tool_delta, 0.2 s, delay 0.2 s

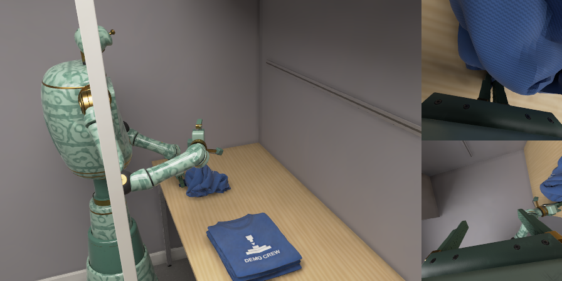R -72 644 1512, 4 0 100, -1 100 0, 110. L -200 1059 1807, 19 98 6, 31 0 -95, 6. Base. Camera 1072, -2 41 91, 100 4 0

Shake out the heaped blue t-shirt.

R500500500 L505500485500502500501 B500500500
